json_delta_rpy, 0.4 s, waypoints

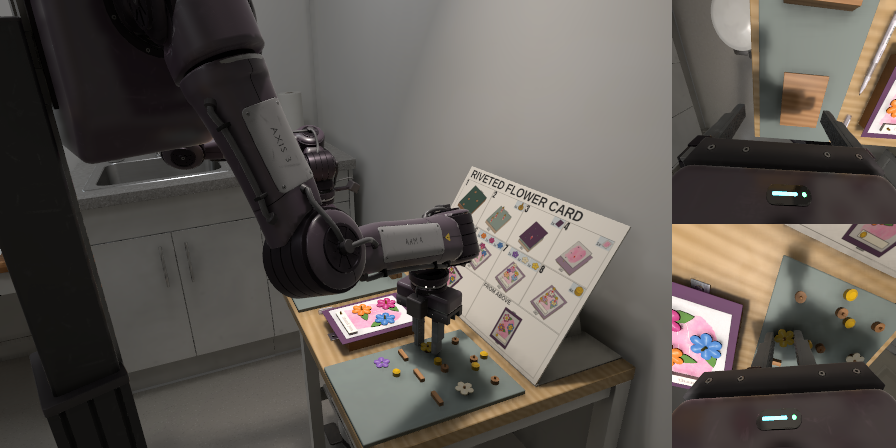R 423 -243 28, 0 0 -100, 12 -99 0, 28. L 457 124 87, 0 0 -100, -31 -95 0, 110. Base. Camera -127 -729 567, 55 75 -37, 79 -61 -6

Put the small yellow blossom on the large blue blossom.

{"right": {"position": {"x": -0.4, "y": 2.5, "z": 13.8}, "rotation": {"roll": 0.0, "pitch": 0.1, "yaw": -0.2}, "grip": 0.21}, "left": {"position": {"x": -0.1, "y": -0.2, "z": 0.1}}}
